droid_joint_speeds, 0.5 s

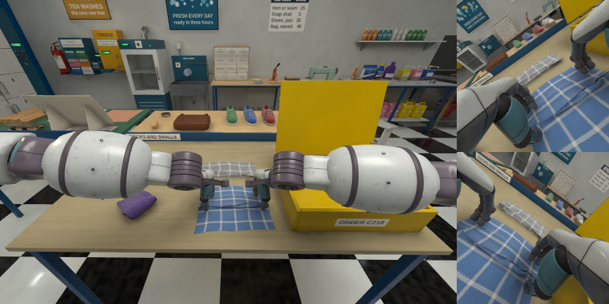R joints 117 50 -97 121 45 -71 77, 704 -123 34, 1 0 -100, 100 6 1, 45, tips 21 25 153, 34 90 155, 9 91 154. L joints 128 43 -110 120 -133 68 -92, 702 78 34, 0 -1 -100, -100 5 0, 46, tips 21 -25 153, 33 -91 155, 9 -91 154. Torso joints 368. Base. Head 0 32. Camera 245 0 520, 85 0 -52, 0 -100 0

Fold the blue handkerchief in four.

[-0.01, -0.01, -0.05, -0.02, -0.04, 0.03, 0.03, 0.67, 0.000, 0.009, 0.000, -0.002, -0.007, 0.000, 0.000, -0.005, 0.001, -0.04, -0.01, -0.01, -0.02, -0.05, -0.01, 0.02, 0.67, -0.001, -0.010, 0.000, -0.001, 0.007, 0.001, 0.000, 0.005, 0.000, -0.003, 0.000, 0.000, 0.000, 0.00, 0.00]
